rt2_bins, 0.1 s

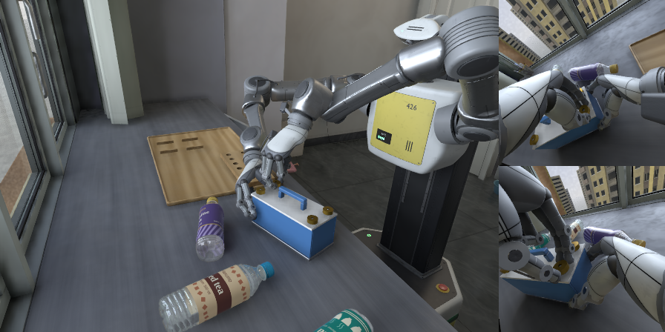R 673 61 40, -17 80 -57, 98 20 0, 86, tips 10 1 134, 26 108 136, 8 99 136, -11 46 60. L 646 57 108, -1 1 -100, -96 -26 0, 16, tips 16 -35 134, 26 -66 135, 7 -67 135, -11 -45 61. Base. Camera 1076 702 521, -43 -79 -43, -88 48 0

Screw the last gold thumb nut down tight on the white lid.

0 128 128 128 128 128 128 80 128 128 128 128 128 128 128 128 128 128 128 128 128 129 128 128 128 89 253 128 128 128 128 128 128 128 128 128 128 128 128 128 128 128
